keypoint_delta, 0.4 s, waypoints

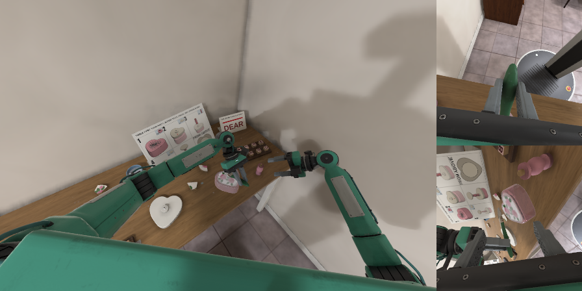R 258 600 405, -80 56 23, 47 81 -35, 75. L 110 626 349, 40 73 -55, -81 0 -59, 21. Base. Camera 779, 0 74 67, 100 0 0

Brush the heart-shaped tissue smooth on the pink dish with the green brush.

R499500499500500502500500501 L505502500517500512482500487 B500500500
